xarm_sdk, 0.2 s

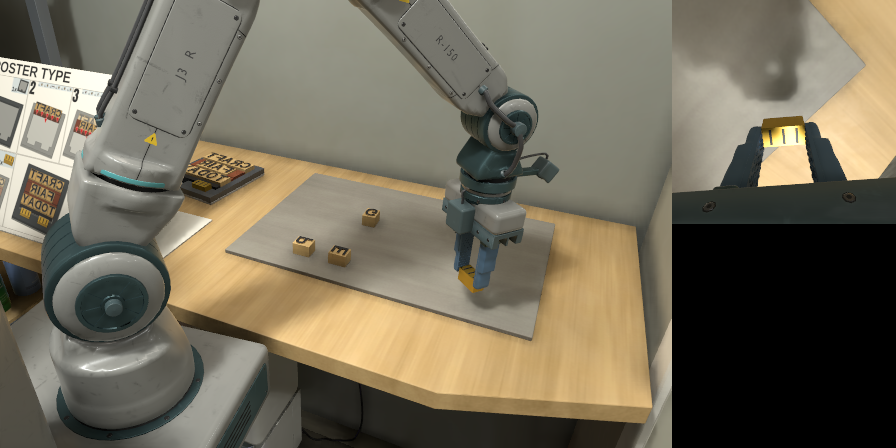R 333 -369 72, 0 0 -100, -76 -65 0, 35. Base. Camera -306 -354 503, 83 24 -51, 28 -96 2
arm.set_servo_cartesian([332.5, -369.0, 71.7, 179.9, -0.2, -49.8])
arm.set_gripper_position(272)
base.move(0.0, 0.0, 0.0)

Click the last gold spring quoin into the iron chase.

arm.set_servo_cartesian([354.0, -348.0, 85.9, 179.9, -0.2, -48.3])
arm.set_gripper_position(211)
base.move(0.0, -0.1, 0.0)
